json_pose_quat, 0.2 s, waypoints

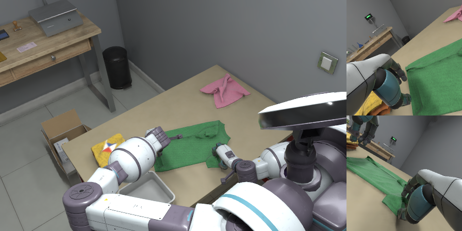R 511 -203 33, 44 -15 -88, 83 -29 47, 37, tips 22 31 153, 30 87 154, 6 88 155. L 716 18 105, 5 -3 -100, -96 27 -5, 40, tips 21 -28 153, 30 -88 154, 6 -88 154. Base. Camera -141 536 1307, 57 -42 -70, -63 -77 -5
{"right": {"position": [0.511, -0.203, 0.033], "rotation": [0.194, 0.792, 0.562, 0.142], "gripper": 0.037, "thumb": [0.022, 0.031, 0.153], "index": [0.030, 0.087, 0.154], "middle": [0.006, 0.088, 0.155]}, "left": {"position": [0.716, 0.018, 0.105], "rotation": [0.011, -0.605, 0.796, -0.024], "gripper": 0.040, "thumb": [0.021, -0.028, 0.153], "index": [0.030, -0.088, 0.154], "middle": [0.006, -0.088, 0.154]}, "base": [0.000, 0.000, 0.000]}

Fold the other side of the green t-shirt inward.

{"right": {"position": [0.500, -0.197, 0.033], "rotation": [0.195, 0.797, 0.554, 0.140], "gripper": 0.040, "thumb": [0.021, 0.027, 0.154], "middle": [0.006, 0.087, 0.155]}, "left": {"position": [0.715, 0.018, 0.105], "thumb": [0.021, -0.027, 0.153]}}
